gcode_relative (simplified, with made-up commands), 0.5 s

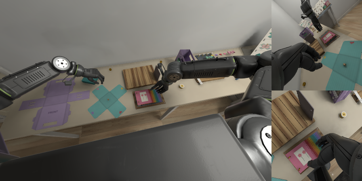R 390 -195 908, -4 68 -73, 22 -71 -67, 60, tips 12 3 104, 18 76 106, 4 76 105, -11 76 102, -23 77 91. L 482 141 955, 0 -14 -99, -2 99 -14, 12, tips 12 -27 104, 20 -51 106, 5 -52 105, -9 -34 55, -18 -32 50. Base. Head -12 60. Camera 119 -14 1420, 49 -10 -87, -20 -98 0

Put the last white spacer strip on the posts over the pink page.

T1 G91 G1 X8.0 Y-13.4 Z12.2 A-2.8 B-4.9 C20.0 S59.9
T2 G91 G1 X0.0 Y0.0 Z0.0 A0.0 B0.0 C0.0 S11.5
